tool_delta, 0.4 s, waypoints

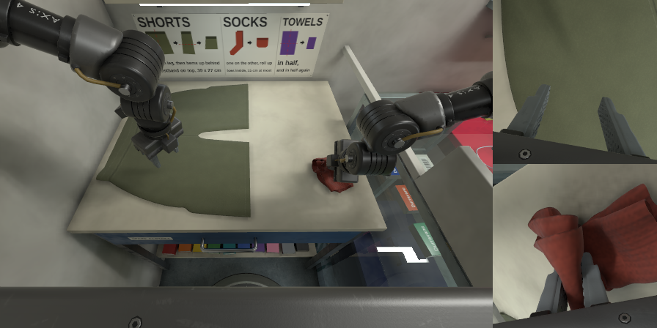R 268 524 377, 4 84 54, -5 55 -84, 15. L -226 458 356, -17 98 12, 59 0 81, 56. Base. Head 0 54. Camera 703, 0 81 58, 100 0 0

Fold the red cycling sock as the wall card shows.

R500493515512500500497 L500500500 B500500500 E500500
